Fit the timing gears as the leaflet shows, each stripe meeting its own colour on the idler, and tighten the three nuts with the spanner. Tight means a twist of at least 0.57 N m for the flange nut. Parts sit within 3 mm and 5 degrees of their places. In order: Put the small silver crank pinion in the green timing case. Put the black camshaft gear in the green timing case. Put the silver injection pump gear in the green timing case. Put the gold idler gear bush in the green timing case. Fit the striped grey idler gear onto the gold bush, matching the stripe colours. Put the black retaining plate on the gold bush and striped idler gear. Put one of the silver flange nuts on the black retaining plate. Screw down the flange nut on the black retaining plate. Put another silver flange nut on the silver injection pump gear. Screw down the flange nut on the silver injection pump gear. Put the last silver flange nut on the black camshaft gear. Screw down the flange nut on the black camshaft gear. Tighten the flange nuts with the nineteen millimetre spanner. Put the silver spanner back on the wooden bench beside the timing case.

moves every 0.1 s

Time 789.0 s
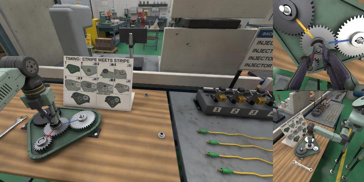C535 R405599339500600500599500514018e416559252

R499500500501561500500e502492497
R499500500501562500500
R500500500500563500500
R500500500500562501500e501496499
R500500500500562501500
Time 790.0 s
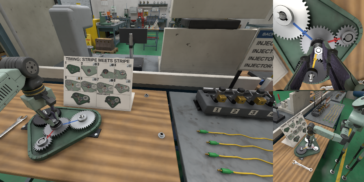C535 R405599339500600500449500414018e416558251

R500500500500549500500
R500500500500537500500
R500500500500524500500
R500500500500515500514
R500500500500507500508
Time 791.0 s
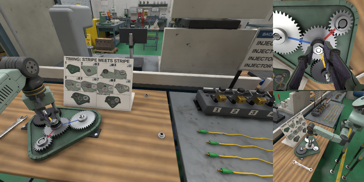C535 R405599339500600500427500432026e416561252

R500500500500440500500
R500499500500438500500
R500499500500439500500
R500500500500437500500
R500500500500437500500e505485497
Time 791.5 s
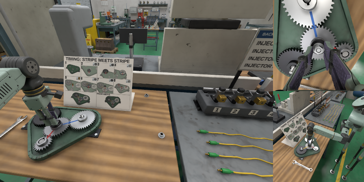C535 R405599339500600500530500405026e417556251

R500500500500438500500
R500499500500439500500
R500500500501438500500
R500500500501437500500e501496498
R500500500500439499500
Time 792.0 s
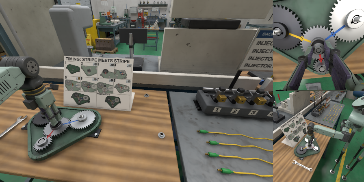C535 R405599339500600500599500484026e419549250

R500500500500438499500e501498500
R500500500500438500500e499503500
R500500499500438500500
R499500499500438500500e500500499
R500500500500438500500e500501500
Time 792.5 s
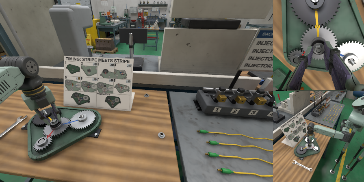C535 R405599339500600501556500583026e419549250

R500500501500437500500
R500500500500439500500e499501501
R500499500500438500500
R500501500500439499500e500501500
R500500500500440500500e499503500
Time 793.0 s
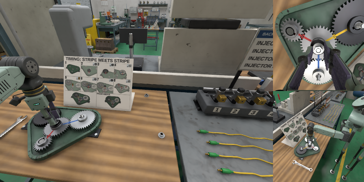C535 R405599339500600500450500587026e419548250

R500500500500446500500
R500500500500457500500
R500500500500475500500
R500500500500491500500
hold
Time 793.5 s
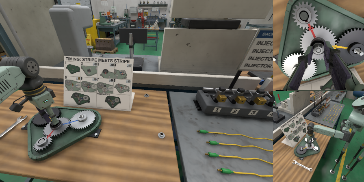C535 R405599339500600500414500550026e420547250

hold
R500500500500500500489
hold
hold
hold
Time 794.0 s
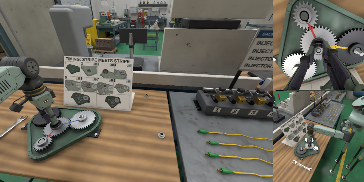C535 R405599339500600500414500550019e420547250

hold
R500500500500500500496
R500500500500504500500
R500500500500525500500
R500500500500548500500
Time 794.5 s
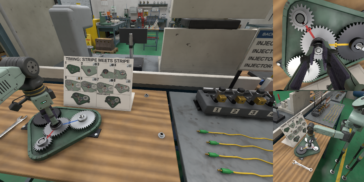C535 R405599339500600500428500569018e420548250

R500500500500560500500
R500500500500562500500
R500500500500561500500
R500500500500562500500
R500500500500562500500
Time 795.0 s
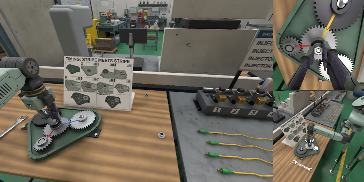C535 R405599339500600500531500595018e417555251

R500500500500563500500
R500500500500561500500
R500500500500561500500e500501500
R500500500500562500500
R500500500500563500500
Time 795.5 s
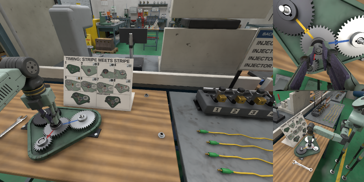C535 R405599339500600500599500514018e416558252

R500500500500561500500e500501499
R500500500500563500500e501496500
R499500500500562500500
R499500500500562500500
R500500500500562500500e501496500
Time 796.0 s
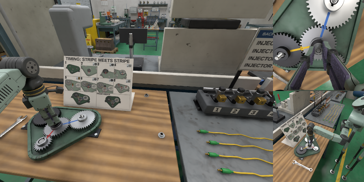C535 R405599339500600500556500417018e416560252

R500500500500562500500
R500500500500562500500
R499500500500562500500e501497499
R499500500501562500500e502492497
R499500500501560500500
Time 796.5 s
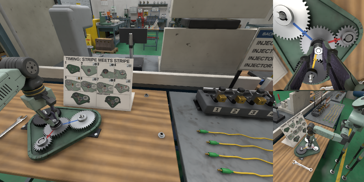C535 R405599339500600500449500414018e416557251

R500500500500549500500
R500500500500536501500
R500500500500525500500
R499500500500515500514
R500500500500507500508
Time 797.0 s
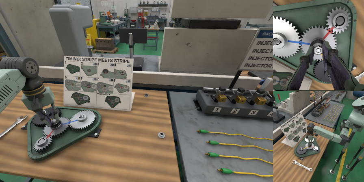C535 R405599339500600500413500450023e416560252

R500500500
hold
R500500500500496500500
R500500500500475500500
R500500500500452500500
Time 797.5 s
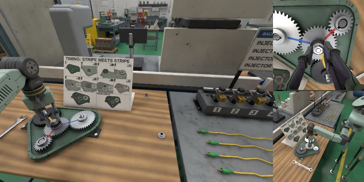C535 R405599339500600500427500431026e416559252

R500500500500440500500
R500500500500439500500
R500499500500438500500
R500499500500439500500
R500500500500437500500
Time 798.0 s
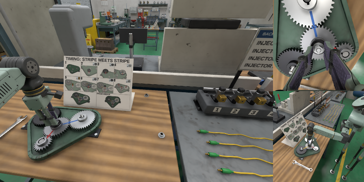C535 R405599339500600500528500404026e417554251

R500500500500438500500e505485498
R500500500500437500500
R500500500500437500500e503492499
R500500500501438500500e500500499
R500500500501438500500e500500499
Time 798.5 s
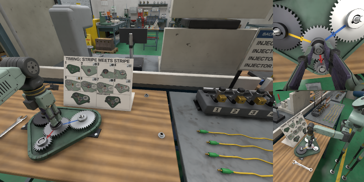C535 R405599339500600500599500485026e419549250

R500500500500438500500e499503500
R500500500500438499500
R500500500500438499500e500500500
R500499499500438500500e500500499
R500500500500438500500
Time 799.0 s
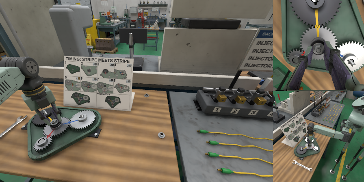C535 R405599339500600500557500582026e419549250

R500500500500439500500e499502500
R500500500500437500500
R500501500500439500500e499502501
R500500500500438500500e500501501
R500500500500439499500
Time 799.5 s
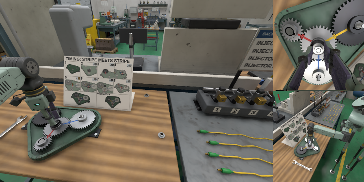C535 R405599339500600501450499587026e419549250

R500500500500445499500e499502501
R500499500500457500500e497506501
R500500500500474500500
R500500500
hold
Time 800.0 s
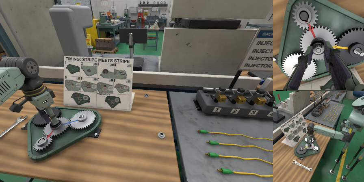C535 R405599339500600500414500551026e419550250

R500500500500500500500
hold
hold
R500500500500500500489
hold
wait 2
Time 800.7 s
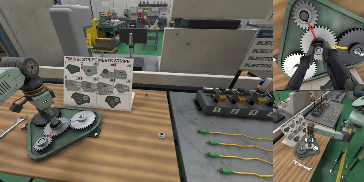C535 R405599339500600500414500550019e419550250

R500500500500504500500
R500500500500525500500
R500500500500548500500
R500500500500560500500
R500500500500561500500
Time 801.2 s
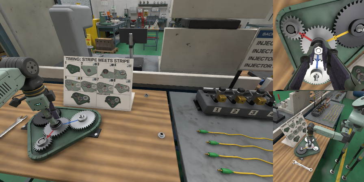C535 R405599339500600500465500594018e418553251

R500500500500562500500
R500500500500562500500
R500500500501561500500
R500500500501561500500
R500500500500561500500e500500501
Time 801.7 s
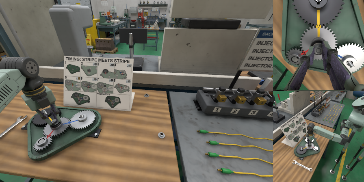C535 R405599339500600500569500572018e416559252

R500500500500562500500
R500500500500561500500
R500500500501562500500e501496499
R500500500501562500500
R500500500500563501500
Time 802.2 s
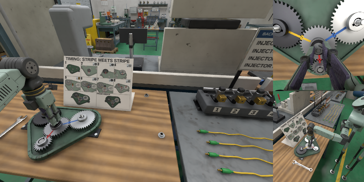C535 R405599339500600500595500469018e416558251

R500500500500562501500e500500501
R500500500500561500500e502493499
R499500500500563500500
R499500500500563500500
R500500500500561500500e500499500
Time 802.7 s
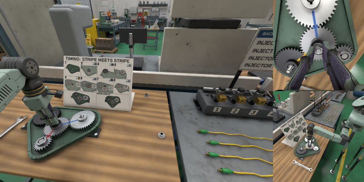C535 R405599339500600500514500401018e416559252

R500500500500562500500e501495499
R500500500500562500500
R500500500500560500500
R500500500500550500500
R500500500500536500500
